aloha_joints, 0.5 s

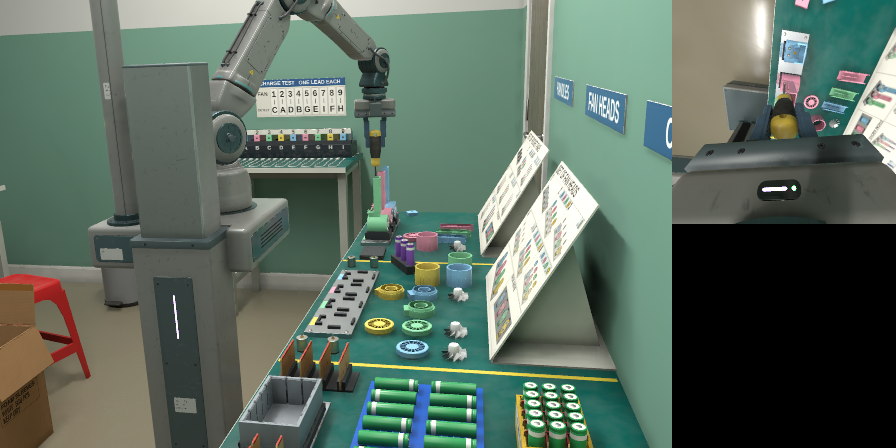R joints 35 30 3 93 -1 57 -44, 511 -292 1058, 0 1 -100, 22 -98 -1, 31. Torso joints 583. Base. Camera -1285 -549 1285, 95 20 -24, 20 -98 -4
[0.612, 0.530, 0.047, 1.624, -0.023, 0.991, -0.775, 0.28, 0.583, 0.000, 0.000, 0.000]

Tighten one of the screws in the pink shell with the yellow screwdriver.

[0.758, 0.540, 0.256, 1.638, -0.155, 0.988, -1.479, 0.00, 0.582, 0.000, 0.000, 0.000]
